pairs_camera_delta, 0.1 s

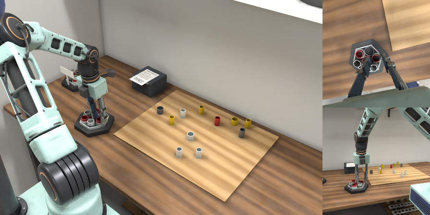R -239 34 1356, 5 75 66, 77 39 -50, 39. Base. Camera 907, 1 -80 -60

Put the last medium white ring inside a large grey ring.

position x=+7 y=-10 z=-10 | base forward=+0 left=+0 turn_left=+0.0
